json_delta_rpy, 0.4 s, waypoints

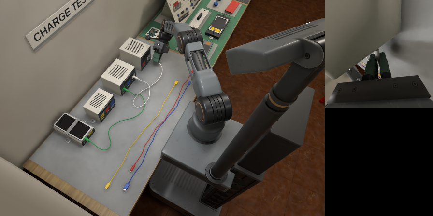R 481 -311 50, 1 67 -74, 0 -74 -67, 9. Base. Camera 41 520 1050, 22 -48 -85, -88 -47 4

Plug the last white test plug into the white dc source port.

{"arm": {"position": {"x": 2.1, "y": -0.6, "z": -0.3}, "rotation": {"roll": 0.0, "pitch": 0.0, "yaw": -0.2}, "grip": 0.00}, "base": {"forward": 0.3, "left": 0.0, "turn_left": -0.1}}
